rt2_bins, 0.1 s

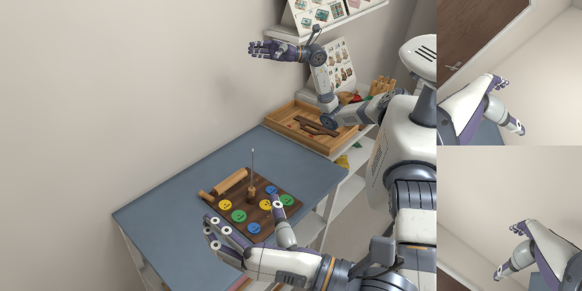R 550 -259 617, 47 88 9, 87 -48 14, 96, tips 15 -12 123, 21 106 124, 4 106 125, -13 107 122, -28 104 102. L 398 488 633, 68 -73 3, -73 -68 -3, 96, tips 15 12 123, 21 -106 124, 4 -106 125, -13 -107 122, -28 -104 102. Base. Camera 307 783 1009, 31 -73 -61, -93 -36 -5

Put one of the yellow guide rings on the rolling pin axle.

0 128 128 128 128 128 128 0 128 128 128 128 128 128 128 128 128 128 128 128 128 128 128 128 128 128 128 128 128 0 128 128 128 128 128 128 128 128 128 128 128 128 128 128 128 125 123 137
